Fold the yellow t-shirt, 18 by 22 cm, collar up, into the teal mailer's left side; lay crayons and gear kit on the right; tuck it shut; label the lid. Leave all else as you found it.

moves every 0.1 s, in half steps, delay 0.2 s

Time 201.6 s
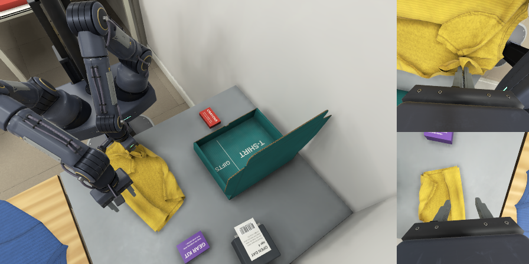C560 R437710304515598486431500428059e363622345 L428735367511599511428500570003e418614408

L484510487503500496500
L486510487503500496500
L486510485505500497500
L484508485505500497500
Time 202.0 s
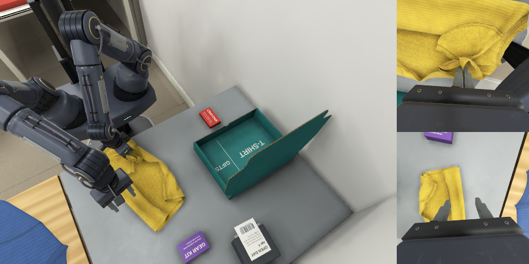C560 R437710304515598486431500428059e363622345 L424737363515598515428500570003e412618404

L486508487505500497500
L486508487503500496500
L491506492
L496502499
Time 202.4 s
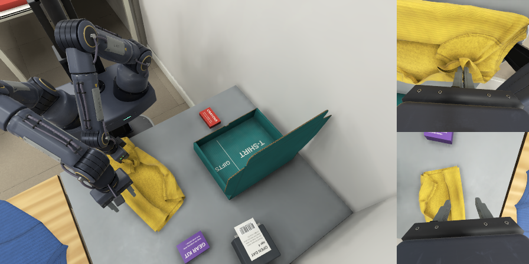C560 R437710304515598486431500428059e363622345 L421739360517597518428500570003e409622400

L500498502500500500500
hold
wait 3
R496498499 L498502500
R492498499 L494504497
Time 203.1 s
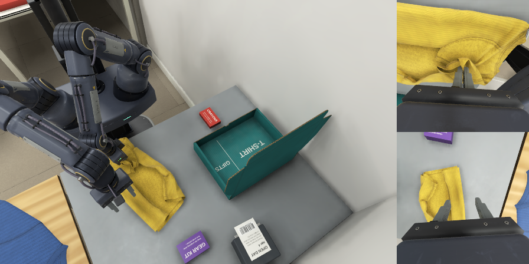C560 R437710304515598486431500428059e363622345 L421740359518597519428500570003e407624399

R491498496 L495506495
R491498496 L494506497500500500510
R492498497 L496504499500500500506
L498500500500500500514
